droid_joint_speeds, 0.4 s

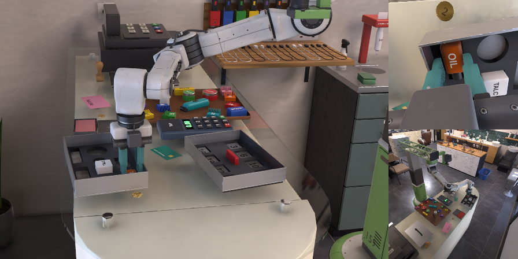R joints 15 71 -89 90 71 -91 -23, 864 235 1041, 0 0 -100, 99 14 0, 30. Torso joints 586. Base. Camera 951 1457 1660, -18 -90 -38, -98 19 3

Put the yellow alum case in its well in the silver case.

[-0.01, 0.00, 0.01, -0.02, 0.00, 0.00, -0.01, 0.68, 0.000, 0.000, 0.000, 0.000]
